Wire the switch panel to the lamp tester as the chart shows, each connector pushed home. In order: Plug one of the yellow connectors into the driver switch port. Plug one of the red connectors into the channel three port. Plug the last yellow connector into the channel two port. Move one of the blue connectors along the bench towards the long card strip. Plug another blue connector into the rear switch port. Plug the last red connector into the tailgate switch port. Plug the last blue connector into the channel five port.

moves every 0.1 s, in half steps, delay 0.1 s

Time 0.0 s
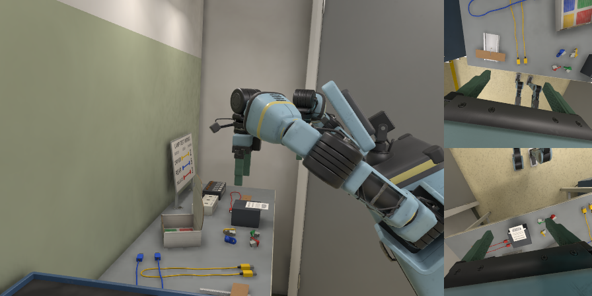C509 R581563594500600500477500403110e620539653 L521566502500600501523499597110e565538444

hold
R500496500e493504500 L500496500
R501488498e481512500 L500486500e490506501
R501476498e475508498 L501474498e485508502
R500466500e483490496 L501466498e488496504
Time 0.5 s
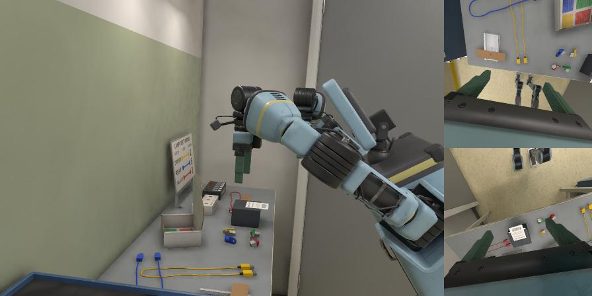C509 R582560594500600500476500403110e617540653 L521563502500600501524499597110e563538444

R502456501e496470495 L500456500e491482506
R503446499e504456493 L502446501501500503500e494476510
R500450500501500503500e506456494 L502450501e496474510
R500460500e505462496 L500460500e500468507
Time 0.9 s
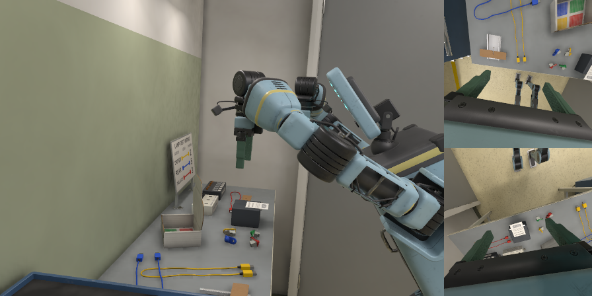C509 R582549594499600500476500403110e617532652 L522552502499600501524499597110e562533446

R500462500e505460496 L498460499e504460505
R500458500e505458496 L500458500e507456504
R500460500e505458496 L502460501e505458503
R500460500e507458497 L501460498e505460503
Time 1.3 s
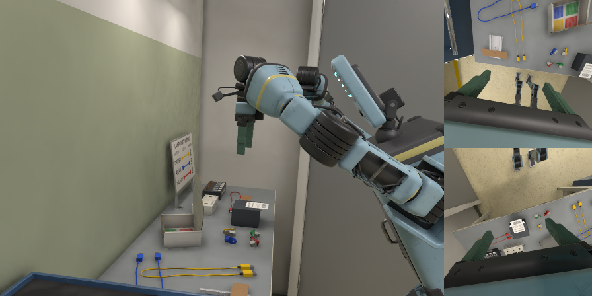C509 R582540594499600500477500403110e618523651 L522543502499600501524499597110e563524447

R500460500e507460497 L500460500e506460502
R503458499e507460497 L500460500e507458504
R503458499e505460496 L502456501e507458504
R500460500e507458497 L502458501e507458504
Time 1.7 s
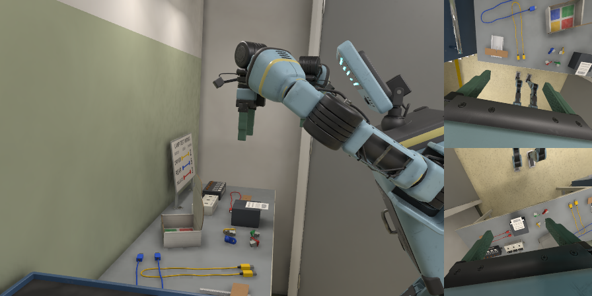C509 R582531594499600500476500403110e619514650 L522534502499600501524499597110e565515448

R500454500e508454495 L500454500e508454505
R500456500e510454495 L500456500e510456504
R500458500e510456495 L500456500e511456505
R498460499e509458494 L500460500e512458508
